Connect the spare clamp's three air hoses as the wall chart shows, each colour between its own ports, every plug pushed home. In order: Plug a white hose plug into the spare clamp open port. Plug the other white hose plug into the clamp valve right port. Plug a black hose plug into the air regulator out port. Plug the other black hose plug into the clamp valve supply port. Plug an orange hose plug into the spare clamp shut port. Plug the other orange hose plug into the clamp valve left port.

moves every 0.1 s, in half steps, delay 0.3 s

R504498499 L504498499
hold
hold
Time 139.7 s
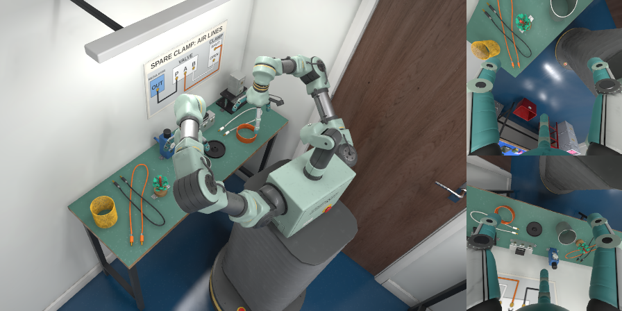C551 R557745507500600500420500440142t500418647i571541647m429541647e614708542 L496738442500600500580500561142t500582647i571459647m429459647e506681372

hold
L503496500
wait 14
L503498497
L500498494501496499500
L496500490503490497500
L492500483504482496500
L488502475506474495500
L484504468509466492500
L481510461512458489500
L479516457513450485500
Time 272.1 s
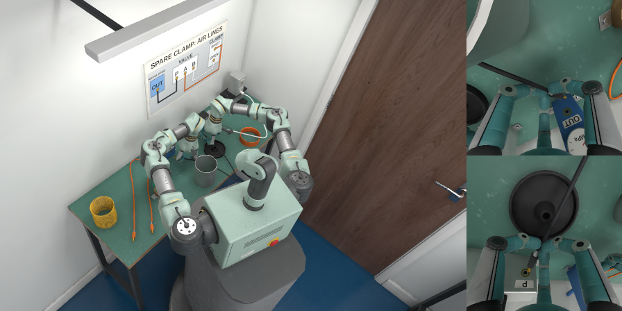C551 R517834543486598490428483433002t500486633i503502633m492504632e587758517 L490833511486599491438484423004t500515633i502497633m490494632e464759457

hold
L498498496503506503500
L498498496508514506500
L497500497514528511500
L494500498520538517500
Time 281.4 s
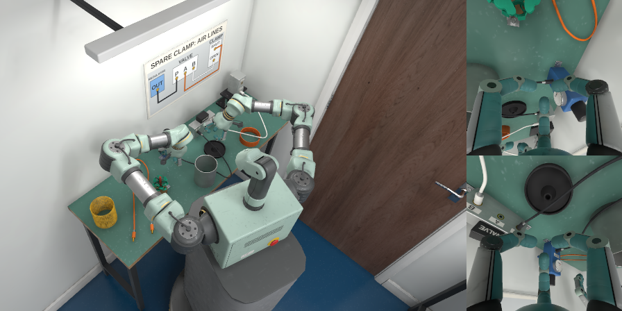C551 R522810536463593504467491406026t500479632i518510632m481511633e612747517 L477811498485594531401484502026t500521633i519490633m482490633e435738435

R540448442506428484500 L463452428484572500500
R540450442510426485500 L465452429486574504500e472458433
R541448441513428487500 L466452428486574507500
R541450441515426489500 L468452429488574508500
R541450441515428489500 L468452429488574511500
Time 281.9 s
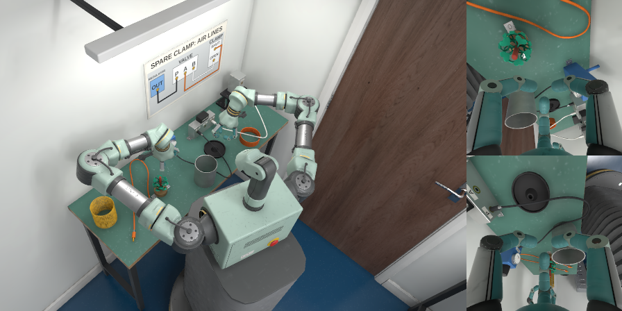C551 R531800524477597489518493402026t500479632i518510632m482511633e613735515 L470802483502597524416489554026t500521633i518490633m482490633e423731417

R541450441515428489500 L468452429488574511500
R541450441516428490500 L468452429488574511500
R540452442516430490500 L466452428488574511500
R538456448513434490500 L468452429488572511500
R531464456512446492500 L471456435490568512500
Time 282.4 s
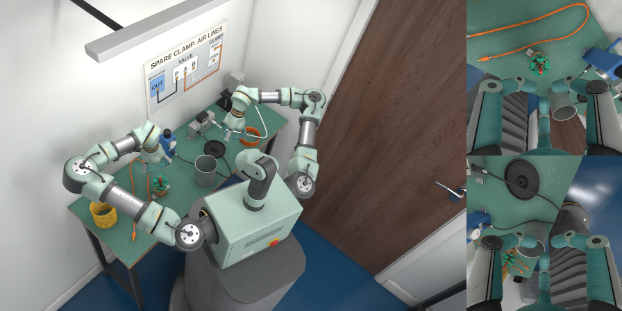C551 R540789512491599491565499424026t500479632i518510632m482511633e615724513 L463792468506599513456491590026t500521633i518490633m482490633e420723403

R522472467508460494500 L475462443491560511500
R514482480505476497500 L483472458494544508500
R508490491 L489480470495530503500
R504494495 L494488485496516502500
hold
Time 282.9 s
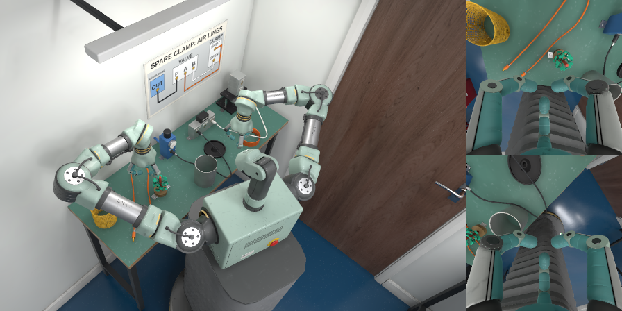C551 R547782503499600499590500457026t500479632i518510632m482511633e618716509 L457784455502600504502496600026t500521633i518490633m482490633e419716392

hold
hold
hold
hold
R501498498 L503498500
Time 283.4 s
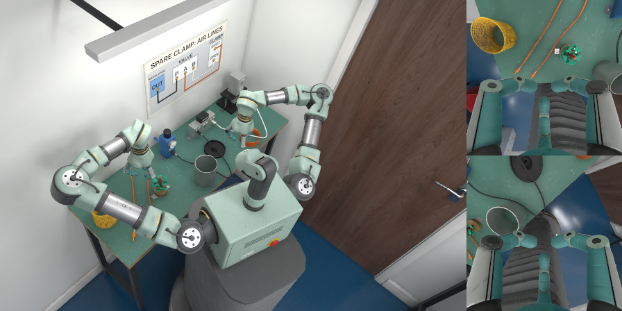C551 R548780501500600500593500464026t500479632i518510632m482511633e618715508 L454781450500600500519500598026t500521633i518490633m482490633e419714389

L504498501
R503500500
hold
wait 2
B500500501
B498503510
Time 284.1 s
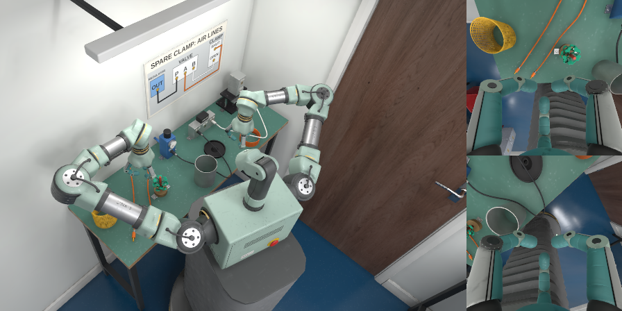C551 R548780501500600500593500464026t500479632i518510632m482511633e618715508 L455781451500600500519500598026t500521633i518490633m482490633e419714390

B494509527
B489514545
B486518557
B485519561
B486518557
R504498502 B489514546
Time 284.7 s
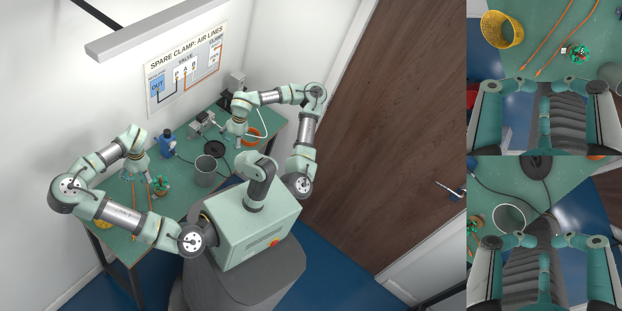C551 R540781498500600499596500471026t500479632i518510632m482511633e608715509 L450781441500600499512501599026t500521633i518490633m482490633e418714377

L508496507 B494509529
hold
hold
hold
hold
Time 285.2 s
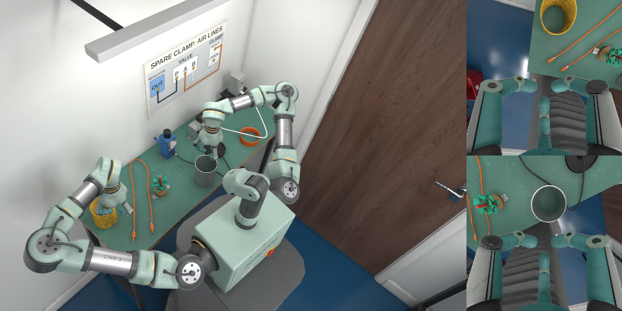C551 R517780482500600501599500488026t500479632i518510632m482511633e582715507 L438781410501600501495499600026t500521633i518490633m482490633e419714343

hold
hold
hold
hold
hold
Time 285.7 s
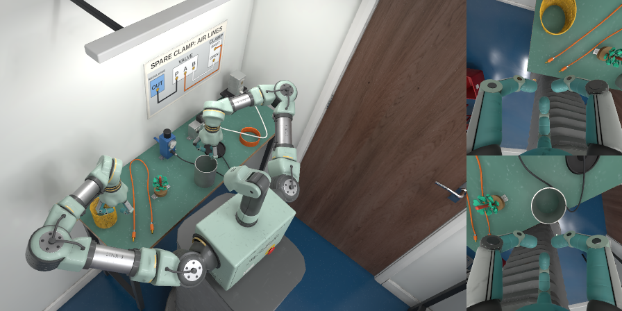C551 R516780483500600500599500489026t500479632i518510632m482511633e582715507 L439781410500600500494500600026t500521633i518490633m482490633e419714343

hold
hold
hold
R493504487500498500500 L499504496500508500500
R482512478 L496510495500516500500
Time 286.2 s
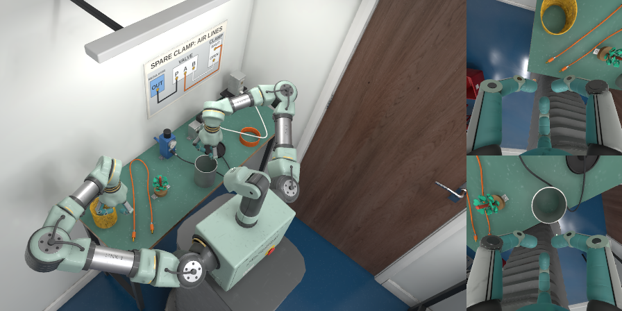C551 R516780483500600500599500489026t500479632i518510632m482511633e582715507 L438781410500600500494500600026t500521633i518490633m482490633e419714343

R463526460500494500500 L490522493500530500500
R446538443500492500500 L485534489500544500500
R432548423500488500500 L479544485500558500500
R422556413500488500500 L477550485500566500500
R418560407500488500500 L475552483501570502500
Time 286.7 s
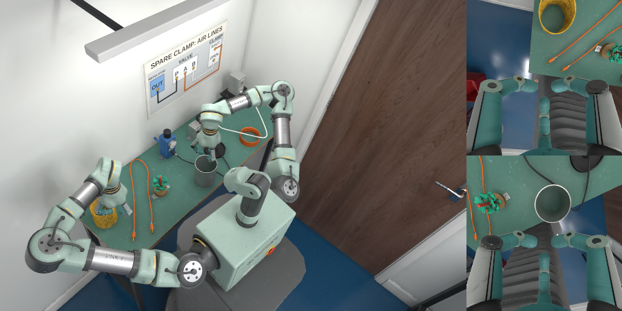C551 R514782480500600500599500490026t500479632i518510632m482511633e578715508 L438782410500600500502500600026t500521633i518490633m482490633e419715342

R415562406498488501500 L475554483501570502500
R416562405500486503500 L477554482501572502500
R418560407500486503500 L477554485500572500500
R418560407500486503500 L478554484500572500500
R416560408498488501500 L477554485500572500500e495520496
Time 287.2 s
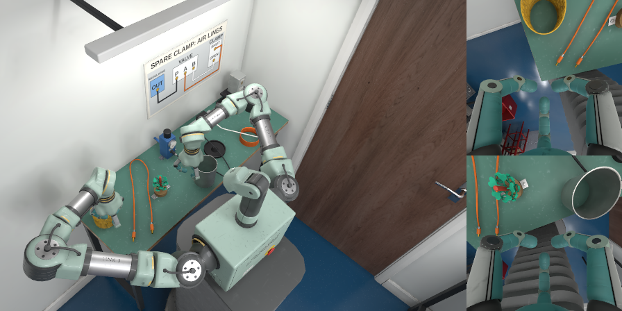C551 R497794463501600500600499499026t500479632i518510632m482511633e552721504 L433793407500600500546500589026t500521633i518490633m482490633e417720339

R417562409500488500500 L477552485501572502500
R420560410500488500500 L478552486501570502500e494528495
R425556413500488503500 L481548487501566502500e491538491
R432550423500488503500 L483544487500558500500e492538496
R449538443500490503500 L487532489500546500500
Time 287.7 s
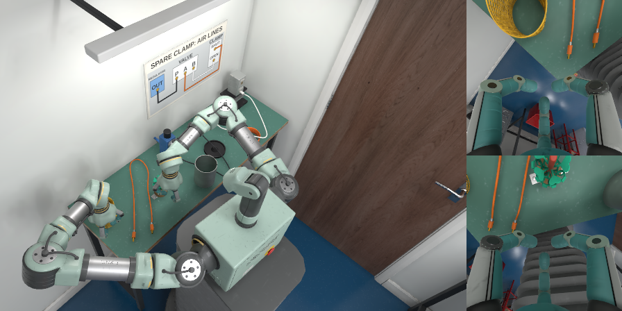C551 R479808443501600500600499508026t500479632i518510632m482511633e525730492 L427805403500600500585500553026t500521633i518490633m482490633e416725337

R466524460 L493520493500532500500
R485512479 L498510497
hold
hold
R502498499
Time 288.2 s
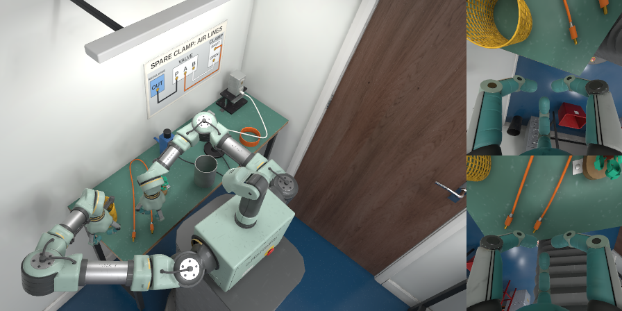C551 R466818428501600500599499516026t500479632i518510632m482511633e510738479 L423814401501600500599499516026t500521633i518490633m482490633e415731335

hold
hold
R502510503500498500500
R503528508 L503496500
R501556514500496500500
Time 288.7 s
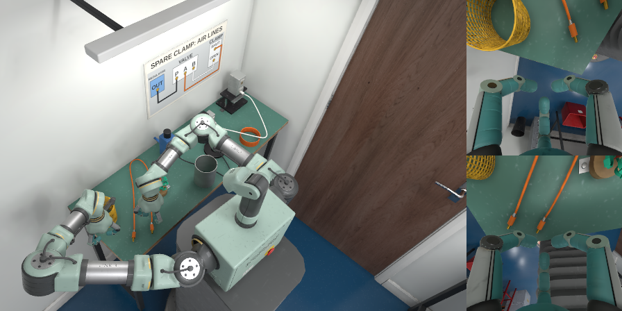C551 R465819427500600500599500516026t500479632i518510632m482511633e509739478 L423815401500600500599500513026t500521633i518490633m482490633e414732335

R500580517500496500500
R498594518500494500500
R499596516
R501582512
R502562506501498502500
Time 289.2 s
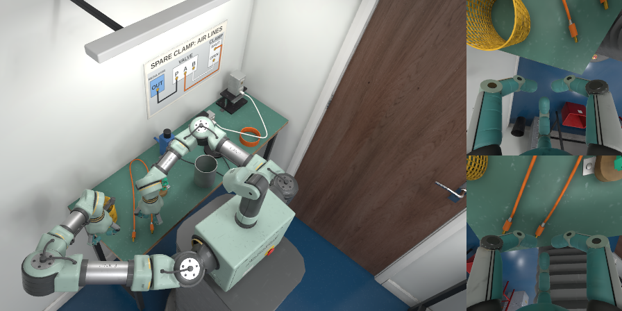C551 R464826429500600500598500518026t500479632i518510632m482511633e509744478 L423815401500600500599500514026t500521633i518490633m482490633e414732335

R504540502
R503522500
R503510500
hold
hold
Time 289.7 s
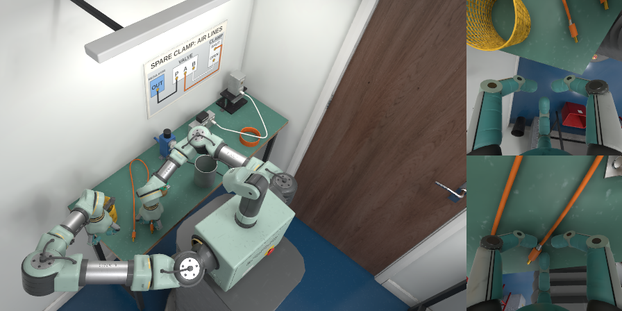C551 R464843431500600500598500520026t500479632i518510632m482511633e508756477 L423815401500600500599500513026t500521633i518490633m482490633e414732335

Rt500504500i497498500m503498500
Ri496498500m504497500
Rt500504500
Rt500504500i496498500m504498500
Ri496498500m504498500
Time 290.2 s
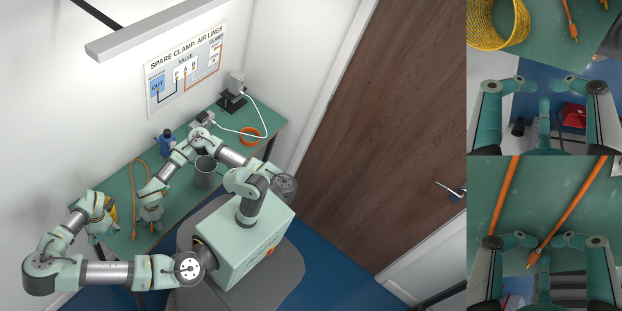C551 R464844431500600500598500520022t500481632i517510632m483510632e508757477 L423815401500600500599500514026t500521633i518490633m482490633e414732335

Rt500499500m500500501
Ri496498500
Rt500498500i496497500
Ri496498500
Ri496498500
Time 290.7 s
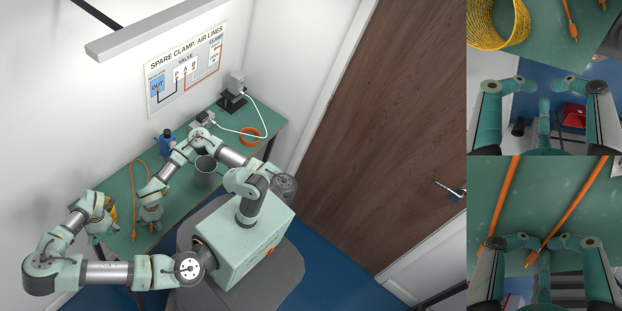C551 R464844431500600500598500520014t500484632i512507632m487508632e508757477 L423815401500600500599500514026t500521633i518490633m482490633e414732335

Ri496498500
Ri496497500
Ri496497500
Ri496497500
Ri496497500m499501500
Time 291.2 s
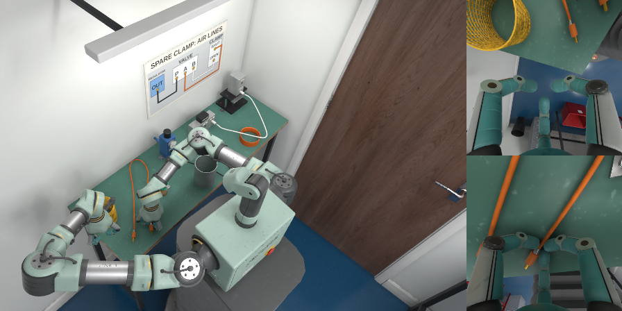C551 R464844431500600500598500520010t500483632i506504632m487508632e508757477 L423815401500600500599500513026t500521633i518490633m482490633e414732335

Rt500502500i499499499m502499499
Rt500505498i495497496m506497497
Rt500508496i492495492m510494494
Rt500509495i490494491m510494493
Rm508495495
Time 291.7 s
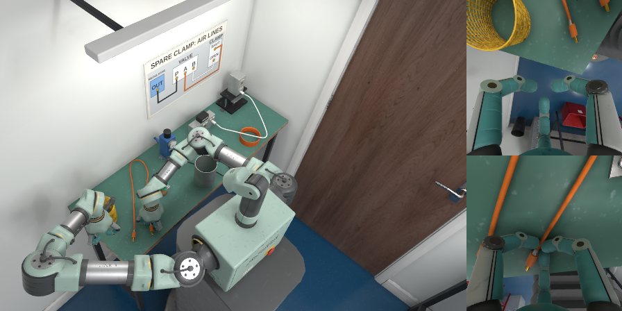C551 R464844431500600500598500520007t500483632i503502632m487507632e508757477 L423815401500600500599500514026t500521633i518490633m482490633e414732335

hold
R504494499
R504488499i489493492
R502470499
R501450502t500509495i489493491
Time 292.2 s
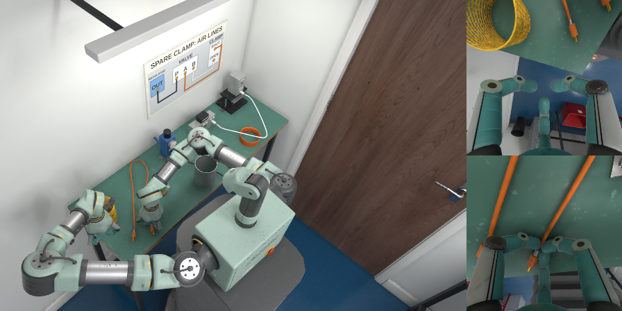C551 R464844431500600500598500520003t500485632i503502632m491505631e508757477 L423815401500600500599500514026t500521633i518490633m482490633e414732335

R501426512494500499500t500508496i490494492m506497495
R500406524486500498500t500505498i493495496m503498498
R500392547474500494500i494496496m502499498 L513498508498502501500
R498386566464500494500 L528502519
R497386581455500493500t500506496i493495494m504498497 L553506539498504501500
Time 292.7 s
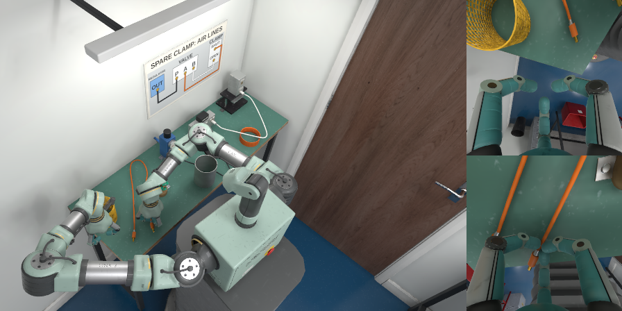C551 R464836432500600499598500520003t500485633i503503632m491505631e509752478 L423815401500600500599500514026t500521633i518490633m482490633e414732335

R497388588451500491500t500507496i492494493m506497496 L571510554501504502500
R497392588451500491500i491494493m507496496 L589512564500506500500
R498398586453500492500i492494493m505497496 L592512566
R497412571460500492500i491493493m506496496 L582510559500504500500
R500432554468500493500i492494493m505497496 L564508545
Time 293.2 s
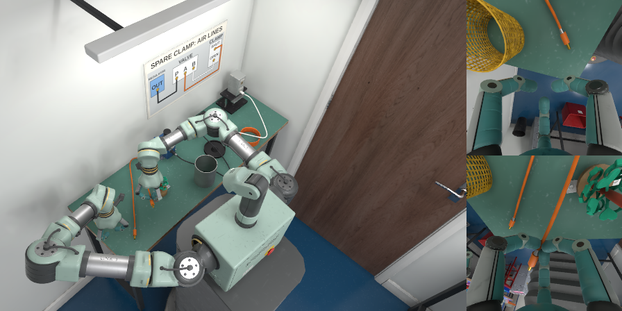C551 R463813446506596472598500520003t500485633i503503633m491505631e521743491 L431816408500600500599501511026t500521633i518490633m482490633e414732343

R501456532480498497500t500505497i494495495m503498498 L540504525
R502476516 L521500512502502499500
R502490506497500500500
hold
L502498499
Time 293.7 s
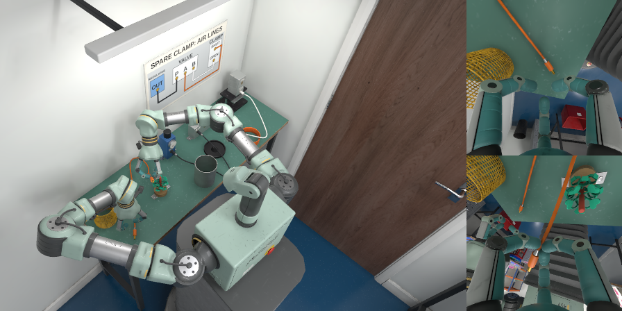C551 R462798458511585449598500520003t500485633i503503633m491505631e526741495 L445819418499600499600501509026t500521633i518490633m482490633e414733360

R504498499
hold
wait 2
L502510503
L503528508498496501500
L503556515498494501500
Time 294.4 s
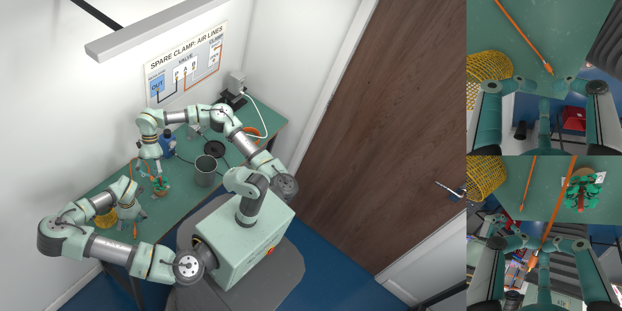C551 R462797458511585448598500520003t500485633i503503633m491505631e526740495 L445819418500600500600500508026t500521633i518490633m482490633e414733361

L504580519500492500500
L504594522501492502500
L504596519501492502500
L502582513
L504562505
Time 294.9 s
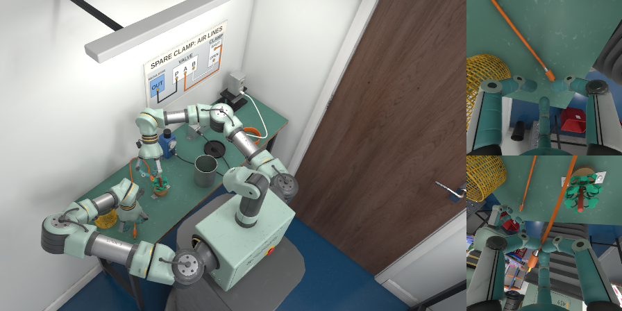C551 R462797458511585448598500520003t500485633i503503633m491505631e526740495 L445827420500600499599500511026t500521633i518490633m482490633e414738365

L503540500e503524515
L503522500e504514512
L503510500
hold
hold
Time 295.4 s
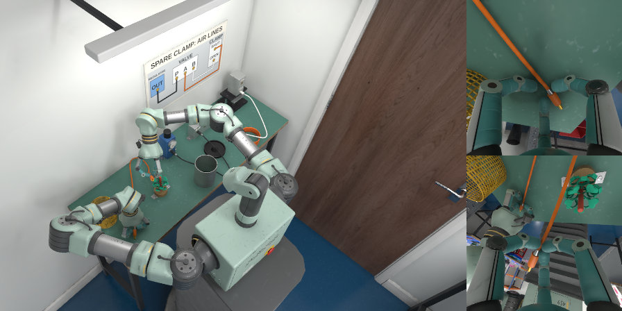C551 R462797458511585448598500520003t500485633i503503633m491505631e526740495 L445844423499600499599501515026t500521633i518490633m482490633e415750370

Lt500496500i497502500m504502500
Li496502500
Lt500496500i496502500m504502500
Lt500497500i496502500m504502500
Lt500497500i496502500m504502500
Lt500497501i496502501
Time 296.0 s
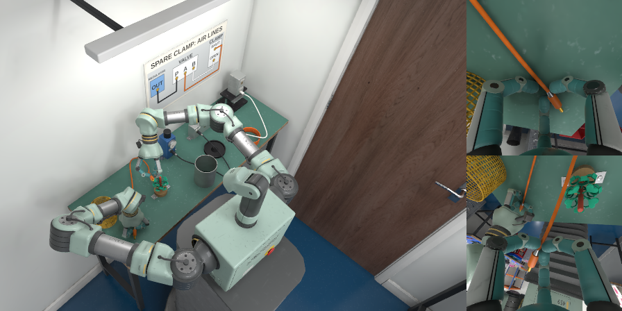C551 R462797458511585448598500520003t500485633i503503633m491505631e526740495 L445844423499600500599501515019t500517632i515491632m485491632e415750371

Lt500502500i496502500m499500500
L502500499i496503500
Li496503500
Lt500501501i496503501
Li496502501
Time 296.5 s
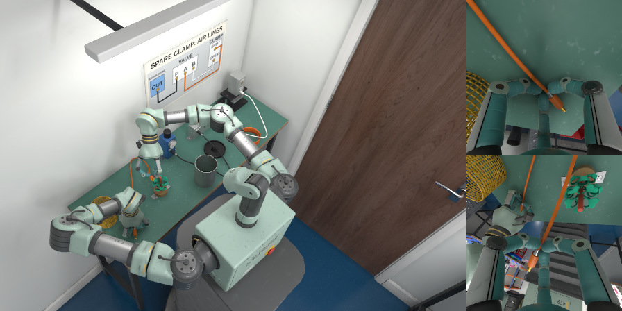C551 R462797458511585448598500520003t500485633i503503633m491505631e526740495 L445844423499600500599501515012t500516632i510494632m488492632e415750371

Li496502501
Li496503500
Li496503500
Lt500499500i499501499
Lt500496498i496503496m504503498
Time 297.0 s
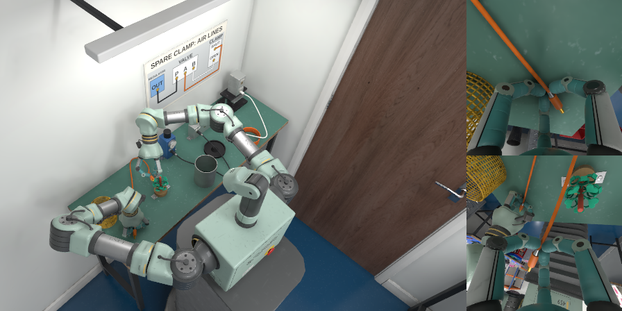C551 R462797458511585448598500520003t500485633i503503633m491505631e526740495 L445844423499600500599501515010t500517632i505497633m487492632e415750371

Lt500493496i492505493m508505495
Lt500491495i490506491m510506493
Li490506492
Lt500494497i491505494m505503497
Lt500495498i492505495m504502498
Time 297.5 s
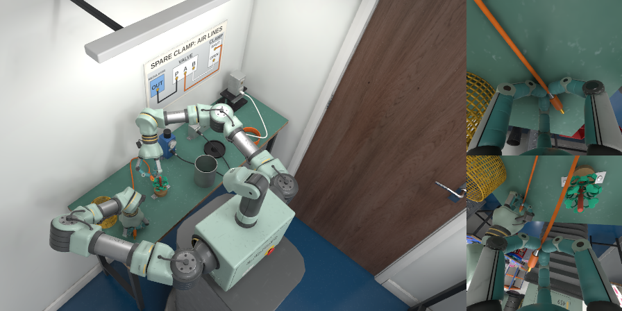C551 R462797458511585448598500520003t500485633i503503633m491505631e526740495 L445844423499600500599501515005t500516632i503498632m490494631e415750371

R504494502 L502492499t500494497i491505494m505503497
R503488508 L502484499t500493496i490506492m506504496
R505478521500502500500 L502464506496494498500t500493496i490506493
R508466531498506501500 L503442515492488496500t500496498i493504496m502502499
R511452546498512501500 L502416530484478492500t500496499i494504497
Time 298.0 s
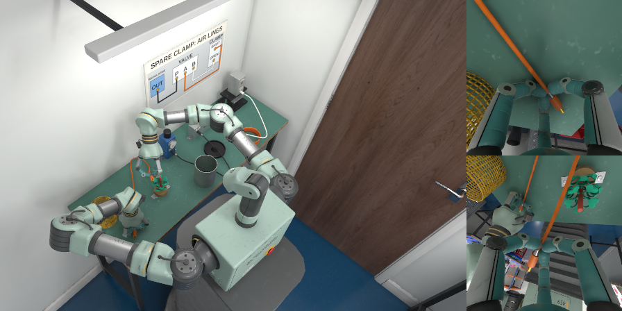C551 R462797459511585448598500520003t500485633i503503633m491505631e526740495 L445844423499600500599501515003t500515632i503498632m491495630e415750371

R512442558498516501500 L502398543476470488500
R512432568497522500500 L501384556468462483500t500495497i493504495
R513430569497524500500 L501376563464456481500t500494497i492505494m504503498
R513426572497526500500 L502372568463452480500t500493496i491506493m505503497
R513426572497526500500 L504372566463452480500t500492496i490506492m506504496
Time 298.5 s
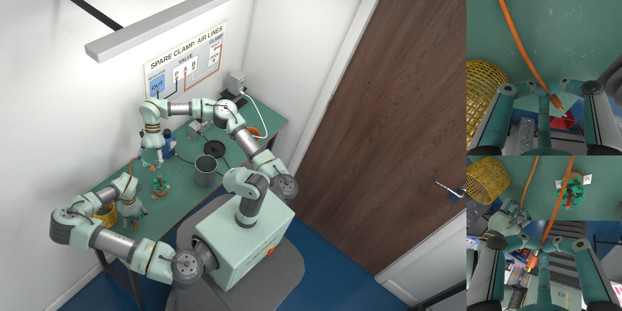C551 R463788467507585447599500513003t500485633i503503633m491505631e529736496 L445830428505599490596498528004t500515633i503498633m491495631e416743374

R513426572498526501500 L502372565463452480500t500491495i489507491m507505495
R513428569498528501500 L503374562463450480500t500491494i488508490m508505494
R514432564498530501500 L503380559469446481500t500491494i487508490
R514438557497532500500 L504392554475442483500
R512446548497534500500 L504408544483438487500
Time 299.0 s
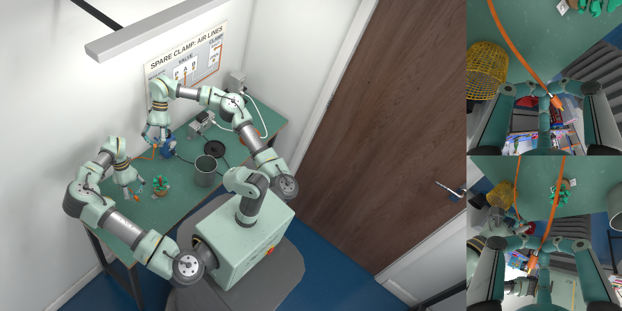C551 R464774483497583445600500494003t500485633i503503633m491505631e535729498 L445804441526591470580497559003t500514633i503498633m492495631e424731389

R510452537498536501500 L503420535491434491500
R508456531498538501500 L502430526496430495500t500492495i489507491m507504495
R509460526500538503500 L504434522499426498500t500494496i492505494m504503497
R508462524498540501500 L505436521499424498500t500495497i493504495m503502498
R508464524498540501500 L505436521500424497500
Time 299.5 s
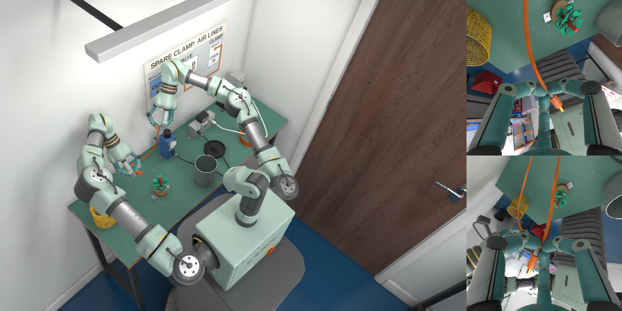C551 R465762495483582446595500470003t500485633i503503633m491505631e540724500 L445783452549583474547500588002t500514633i503498633m492495631e431725398

R507462527498540501500 L505436524500424497500
R507464527500540503500 L505438524500424497500
R509462526501540502500 L508438524500424497500e484474447
R509462526498540501500 L508438524502424499500e488470449
R509462526498540501500 L509434523502424499500
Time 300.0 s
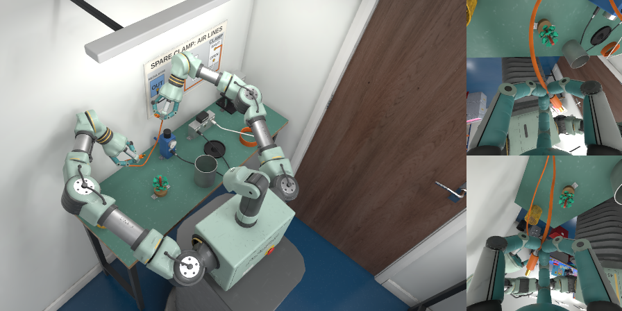C551 R466754501467582452583500444003t500485633i503503633m491505631e549721503 L446770458557582503494500600003t500514633i503498634m492495631e425722387

R509464526498540501500 L509436523502424499500
R509464526498540501500 L508436524502424499500
R506462525500540503500 L508436524502424499500
R506462525500540503500 L509436526502424499500
R506462525500540500500 L510436525503424498500
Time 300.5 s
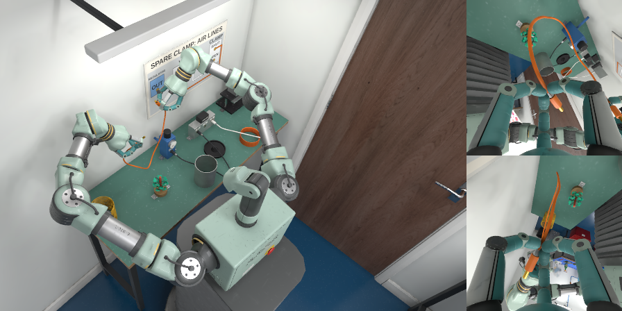C551 R467747507454581463563500423003t500485633i503503633m491505631e557719505 L447757465547582533443499582003t500514633i503498634m492495631e423715375

R509462526500540500500 L510436525503424498500
R509462526498540501500m504498498 L510436525503424498500
R509464526500542503500i493495495 L512438526502424499500i492505494
R512464526500540503500 L516440525502424499500t500494496i491506493m504503497
R522468526500540503500t500506496i493495494m504498497 L525446524503424500500t500493495i490506492m506504495e584412523
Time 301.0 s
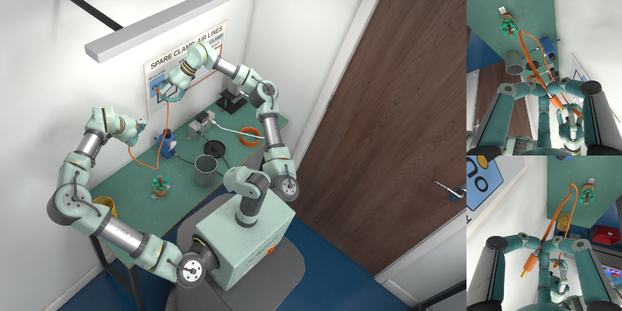C551 R467740514445580478538500408003t500485633i503503633m491505631e563715505 L448745471523581554408499540003t500514633i503498634m492495631e427704369

R537470527500540503500m505497497 L537452517503424500500t500492495i489507491m507504495e597410528
R560476528500540503500i492494493 L553464511504424502500t500491494i488507490m508505494e612412535
R578480530501540502500m505497496 L569472507504424502500t500490494i487508489e625418543
R589482532500540503500t500507496 L578480503504424502500e638428551
R594482531500540503500i491494492m507497495 L583484502504424502500
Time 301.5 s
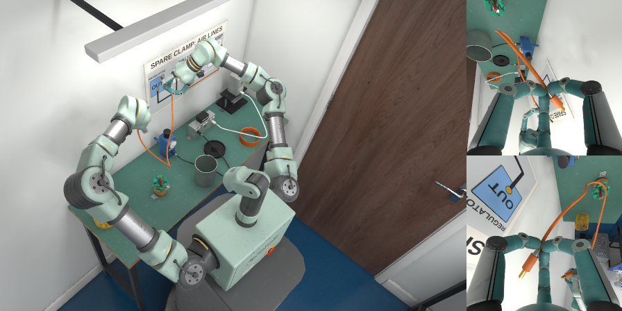C551 R470734520440579492512500401003t500485633i503503634m491505632e570711505 L450734476494580560400499492003t500514633i503498634m492495631e442686371

R594486531501540504500t500508495i490493491m508496494 L583486502504424502500m509505493
R593486529501540502500t500509494i489492490 L581486503505426504500e642478570
R589486527501538502500t500510494i488492489m509495493 L577488501504428502500e620498574
R582486525501536502500 L572488500504434502500e596514574
R566490519501528502500 L556490499504446502500e567522565
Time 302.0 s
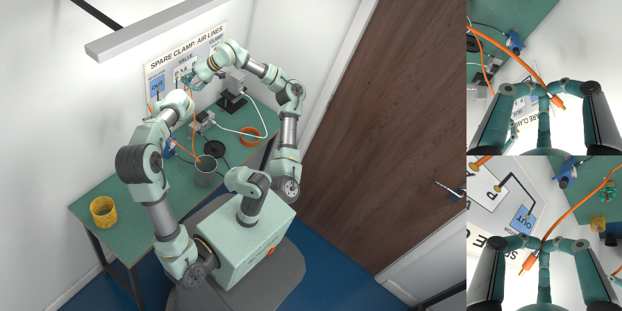C551 R490730529438578512480500402003t500485633i503503633m491505632e588710505 L467730478459578547423498437002t500513633i503498634m492495631e471671381

R547490513501522502500 L542492500503460500500e544524554
R526494506 L523496498501476502500t500493495i490506492m506504496e523518535
Rm509495493 Lt500495497i492505495m503502498
hold
hold
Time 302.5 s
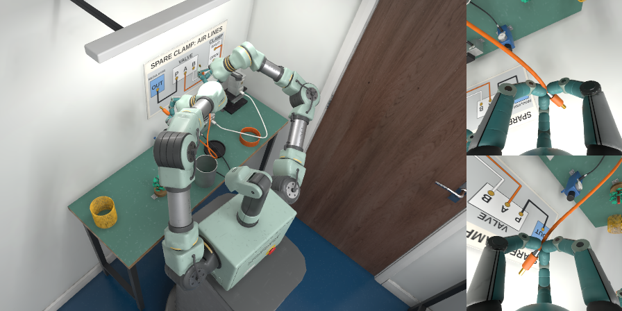C551 R505728535441576526459499409003t500486633i503503633m491505632e601711504 L479728479442576529455499411002t500513633i503498634m492495631e490672394

hold
R502496496 L502496496
hold
hold
R499494496
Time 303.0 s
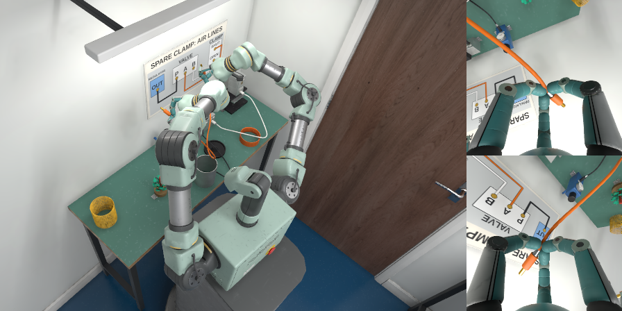C551 R506728535442577527458500409003t500486633i503503633m491505632e602711503 L480728478441576527457499410003t500514634i504498634m492495632e491672396

hold
hold
hold
hold
hold
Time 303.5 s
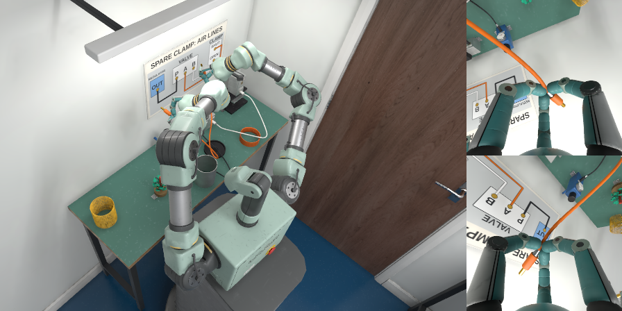C551 R506728535442577527458500409003t500486633i503503633m491505632e602711503 L480728479441576527457499410003t500514634i504498634m492495632e491672396

B501498499
B505491494
R500498497 B512479486
B518467479
B523458473
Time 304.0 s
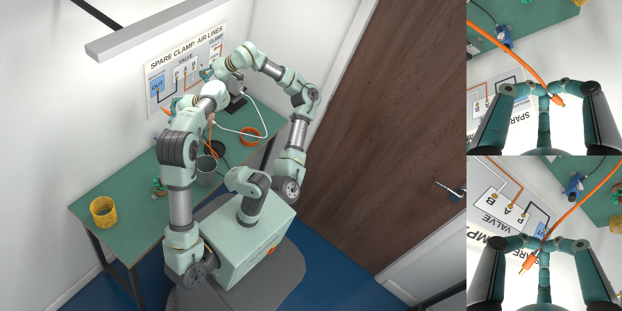C551 R506727535442577527457500410003t500486633i503503633m491505632e603711503 L480728479441576527457499410003t500514634i504498634m492495632e492672396

B526450468
L507498502500500500500 B529445464
B530443463
B529445464
B527448467
